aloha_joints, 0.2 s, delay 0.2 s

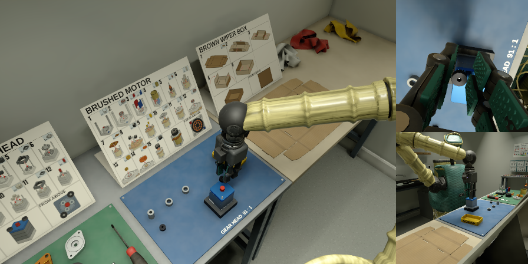R joints 153 38 43 123 -50 -69 136, 566 -157 120, 1 1 -100, -98 -19 -1, 22. Torso joints 449. Camera 113 147 890, 61 -28 -74, -40 -92 1
[2.668, 0.670, 0.746, 2.143, -0.872, -1.211, 2.370, 0.20, 0.449]

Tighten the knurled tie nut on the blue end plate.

[2.514, 0.736, 0.929, 2.114, -0.966, -1.321, 1.537, 0.20, 0.449]
